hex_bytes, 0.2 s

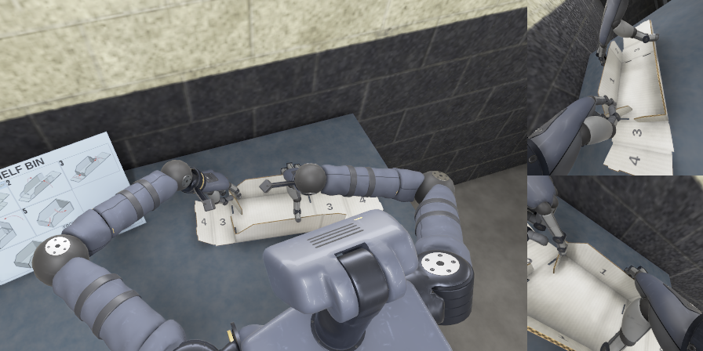R 77 993 654, 1 99 -10, -17 10 98, 96, tips 15 -37 105, 21 129 107, 4 131 108, -12 131 104, -31 125 83. L -127 993 634, -6 100 -5, -75 -7 -66, 0, tips 33 -78 95, 29 -109 122, 5 -41 64, -10 -37 59, -22 -37 55. Camera 1069, 0 80 59, 100 0 0

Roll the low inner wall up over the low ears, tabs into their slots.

7FF7FF8008008008000008008008008008008008008008008008008008008008007489748008737EA9BBFFF800800800800800800800800800800800800800800800
